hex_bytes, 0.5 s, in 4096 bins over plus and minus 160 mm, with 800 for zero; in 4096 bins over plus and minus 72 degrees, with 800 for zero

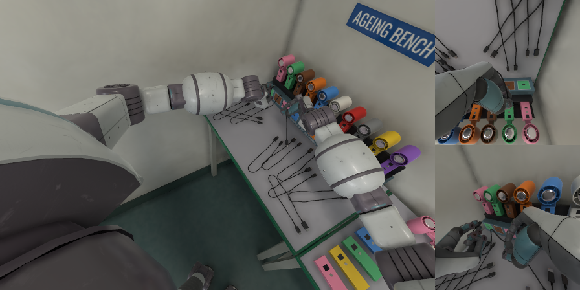R 312 624 634, -48 71 52, 74 1 68, 0, tips 25 47 133, 30 62 135, 9 56 79. L 255 598 744, 58 6 81, -18 -96 20, 0, tips 22 -46 153, 26 -68 155, 9 -56 78. Base. Camera 743, 0 82 57, 100 0 0

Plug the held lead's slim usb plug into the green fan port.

8018058047F88017F2FF28008008008008008008008008006DE77FAE480877C88DFFF800800800800800800800800800800800800
